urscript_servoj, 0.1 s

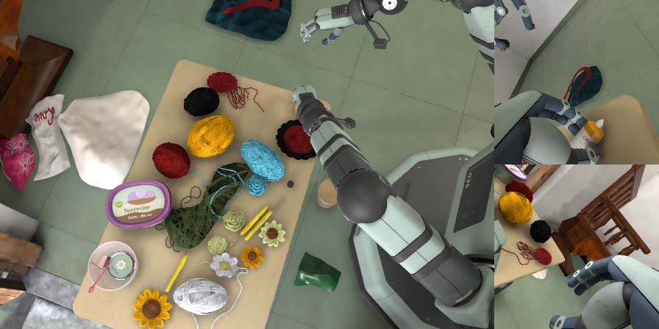R joints 137 4 -42 115 -63 17 -39, 523 -300 436, 28 11 -95, 90 32 30, 37, tips 13 15 104, 20 64 105, 5 64 105, -9 34 56. L joints 112 -15 40 81 5 1 -43, 496 -177 316, 5 -9 -99, -49 87 -10, 24, tips 13 -20 104, 19 -56 105, 5 -57 105, -8 -34 50. Torso joints 160. Camera 456 366 1424, 11 -29 -95, -94 -35 0
servoj([2.3963, 0.0709, -0.7318, 2.0036, -1.0945, 0.2899, -0.6832]) # right
rq_move(139) # right
set_thumb([0.013, 0.015, 0.104]) # right
set_index([0.020, 0.064, 0.105]) # right
set_middle([0.005, 0.064, 0.105]) # right
set_ring([-0.009, 0.034, 0.056]) # right
servoj([1.9614, -0.2545, 0.6950, 1.4106, 0.0807, 0.0236, -0.7462]) # left
rq_move(180) # left
set_thumb([0.013, -0.020, 0.104]) # left
set_index([0.019, -0.056, 0.105]) # left
set_middle([0.005, -0.057, 0.105]) # left
set_ring([-0.008, -0.034, 0.050]) # left
set_torso([0.160])

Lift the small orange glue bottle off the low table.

servoj([1.9628, -0.2537, 0.6952, 1.4118, 0.0806, 0.0231, -0.7461]) # left
rq_move(182) # left
set_thumb([0.013, -0.021, 0.104]) # left
set_index([0.020, -0.057, 0.105]) # left
set_middle([0.005, -0.056, 0.105]) # left
set_ring([-0.008, -0.033, 0.054]) # left
